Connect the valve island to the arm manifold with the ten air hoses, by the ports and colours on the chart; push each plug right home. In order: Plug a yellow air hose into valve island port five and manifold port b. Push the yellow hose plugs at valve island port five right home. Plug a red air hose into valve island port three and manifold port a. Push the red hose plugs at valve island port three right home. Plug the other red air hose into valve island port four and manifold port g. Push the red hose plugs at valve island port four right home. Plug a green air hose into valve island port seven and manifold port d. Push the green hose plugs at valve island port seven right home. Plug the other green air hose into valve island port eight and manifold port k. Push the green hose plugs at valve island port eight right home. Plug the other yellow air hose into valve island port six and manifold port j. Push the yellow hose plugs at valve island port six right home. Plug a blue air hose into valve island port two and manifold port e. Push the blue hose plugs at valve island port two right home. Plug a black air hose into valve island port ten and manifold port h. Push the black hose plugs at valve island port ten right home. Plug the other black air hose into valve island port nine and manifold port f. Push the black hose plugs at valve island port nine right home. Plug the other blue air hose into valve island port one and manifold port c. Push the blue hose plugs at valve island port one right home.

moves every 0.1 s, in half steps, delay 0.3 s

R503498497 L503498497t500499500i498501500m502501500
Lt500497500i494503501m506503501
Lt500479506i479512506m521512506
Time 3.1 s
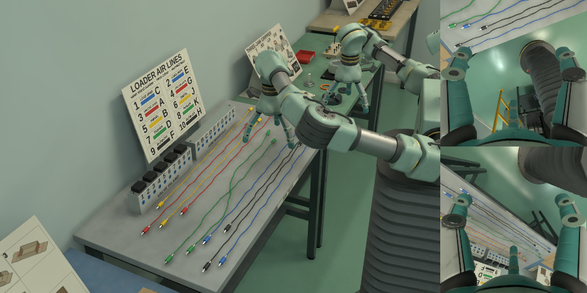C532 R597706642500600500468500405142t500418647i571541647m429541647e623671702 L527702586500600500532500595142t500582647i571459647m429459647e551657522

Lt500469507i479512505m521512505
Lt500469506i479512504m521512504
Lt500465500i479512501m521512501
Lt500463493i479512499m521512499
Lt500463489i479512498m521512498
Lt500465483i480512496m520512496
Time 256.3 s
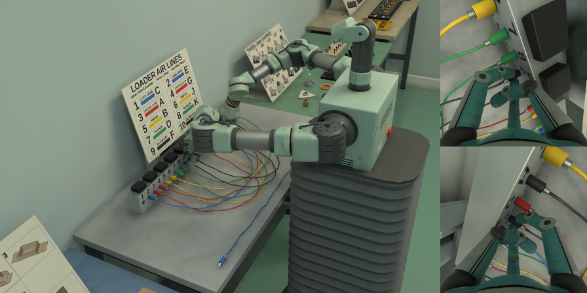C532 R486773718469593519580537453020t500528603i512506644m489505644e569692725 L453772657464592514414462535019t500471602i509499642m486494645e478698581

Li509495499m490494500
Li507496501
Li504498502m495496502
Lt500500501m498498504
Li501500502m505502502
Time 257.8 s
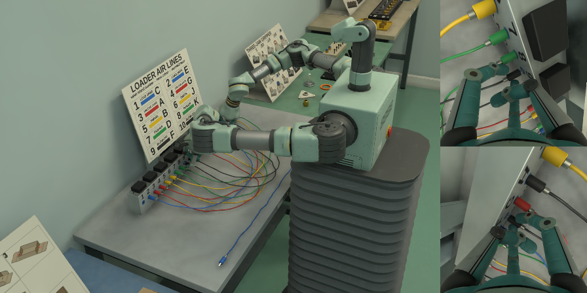C532 R486773718469593519580537453020t500529602i513505644m489505644e569692725 L453772657464592514414462535030t500471602i519493642m481492644e478698581

Rt500500501i507504500m490505499 Li500500502m503499503
Ri505502503m488506502 Li500500501m508502502
Ri500499504m488506505 Lm509503501
R501500498i494496503m494502505 Lm509505500
Ri492494502m501499504 Lm500502499
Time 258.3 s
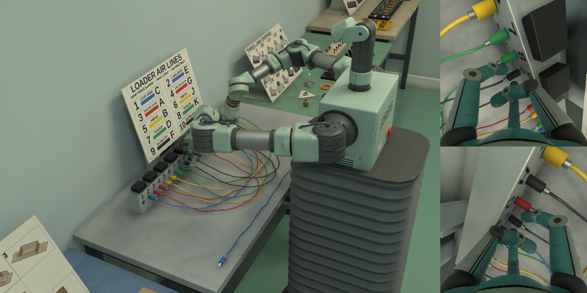C532 R486772718468593519580537453034t500529602i522511642m479510640e569692725 L453772657464592514414462535030t500471602i520492643m482490645e478698581

Ri492493501m506496503 Lm496501498
Ri498498499m508494502 Lm489499498
Ri502502499m508495501 Lm492498498
Ri506505498m504497499 Lm495497500
Ri506505498m499500498 Lm498496503
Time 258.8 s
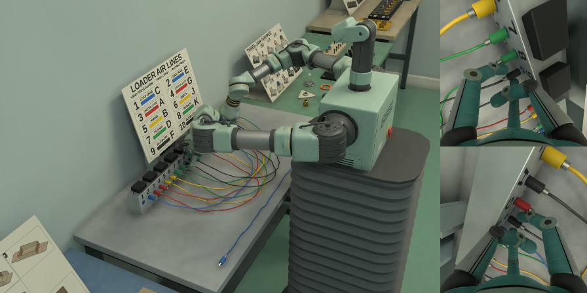C532 R486773718469593519580537453026t500528603i514505646m482509644e569692725 L453772657464592514415462535028t500471602i519493643m485494644e478698581

Ri503502499m492505498 Li501500501m502497503
Ri501501500m492505498 Lm506498502
R505496497i501500502m491506499 L505498497500504500500i502501502m507499502
R509498495500498500500i501500503m489507501 L507500495500506497500m506501501
R515498491m490507503 L512498492500514497500m500502500
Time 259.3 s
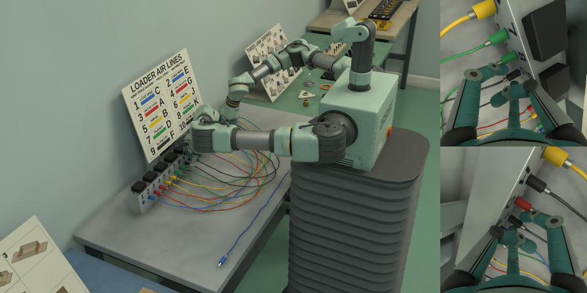C532 R486773718469593519580537453028t500529603i519509643m484507643e568692725 L453772657464592514414462535030t500471602i519492643m482490645e478698581

R519498489500496500500m492506505 L516498490500518497500i501499500m497502499
R520498488m499501504 L516498490500518497500i500498499m493502498
R517496488i500501499m505496503 L515498491500516497500i499498498m496501498
Rm507495501 L511496493501512498500i498498500m499499500
Ri498500500m506497500 L508496496i498499502m501498501
